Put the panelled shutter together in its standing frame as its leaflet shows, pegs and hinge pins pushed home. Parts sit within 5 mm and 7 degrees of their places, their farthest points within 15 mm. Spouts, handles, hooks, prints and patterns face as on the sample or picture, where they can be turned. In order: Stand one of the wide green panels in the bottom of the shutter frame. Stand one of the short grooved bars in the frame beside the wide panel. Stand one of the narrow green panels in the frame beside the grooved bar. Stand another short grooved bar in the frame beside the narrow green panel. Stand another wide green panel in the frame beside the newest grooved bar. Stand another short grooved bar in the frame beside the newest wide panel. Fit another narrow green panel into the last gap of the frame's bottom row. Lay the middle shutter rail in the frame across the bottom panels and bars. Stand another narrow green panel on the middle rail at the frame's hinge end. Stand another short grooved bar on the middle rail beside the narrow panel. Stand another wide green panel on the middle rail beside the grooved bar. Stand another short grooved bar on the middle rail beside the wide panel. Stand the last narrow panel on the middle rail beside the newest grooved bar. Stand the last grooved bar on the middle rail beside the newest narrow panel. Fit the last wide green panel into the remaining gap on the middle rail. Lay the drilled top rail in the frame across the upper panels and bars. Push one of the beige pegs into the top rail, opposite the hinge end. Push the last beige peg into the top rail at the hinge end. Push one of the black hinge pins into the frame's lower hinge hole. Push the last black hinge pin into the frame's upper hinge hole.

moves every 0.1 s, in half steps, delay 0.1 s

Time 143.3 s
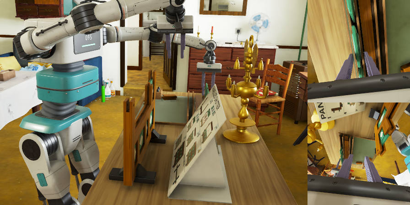C517 R523551571509584554401504509038e448514511 L577620681500599490401501511036e504539691

hold
hold
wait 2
L500498500
L500486500
L500470500
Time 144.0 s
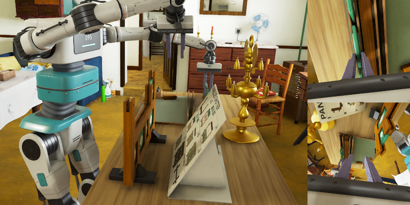C517 R523551571509584554401504509038e448514511 L577620681500599490401501511017e504539691

L500454500
L500444500
L496438499
L490432501
L467430506
